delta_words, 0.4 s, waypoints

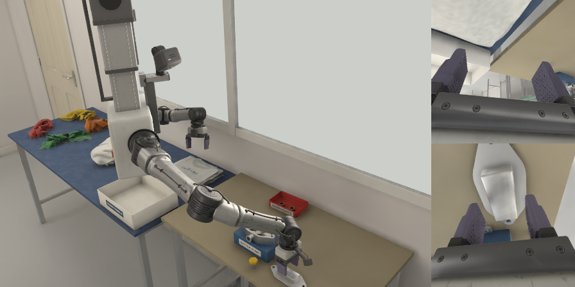R 207 1115 1173, 0 100 0, -73 0 -69, 58. L -154 983 1948, -5 94 -34, 92 -9 -39, 94. Base. Camera 1173, -3 45 89, 100 6 0

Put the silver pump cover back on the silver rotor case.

R right 1 down 37 tipaway 0 L near 1 B500500500
